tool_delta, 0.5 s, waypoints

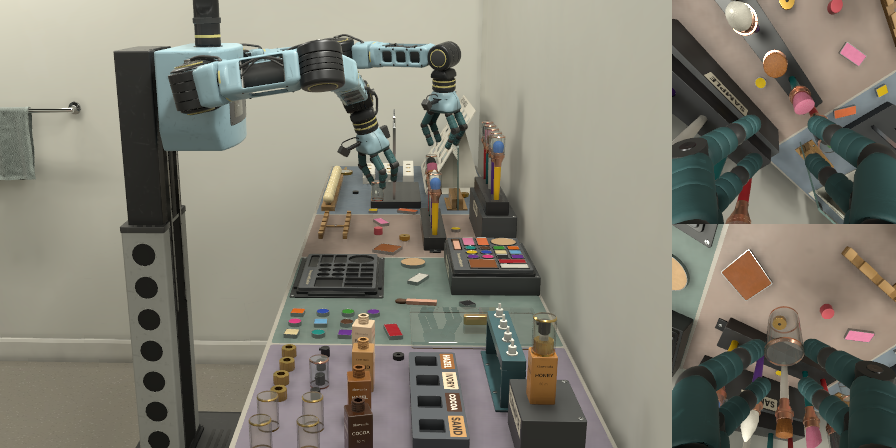R 109 434 1961, 29 94 16, -50 0 87, 29, tips 19 -22 131, 19 23 132, -19 20 131, -19 -20 131. L 275 362 2082, 2 99 12, -76 -6 65, 37, tips 18 27 131, 19 -27 131, -19 -27 131, -19 27 131. Base. Camera 1424, 0 27 96, 100 2 0

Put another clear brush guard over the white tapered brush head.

R391473459499500495485t500502500i500497500m500500500r500500500 L397556551504483532499t500500500i500500500m500500500r500500500 B500500500
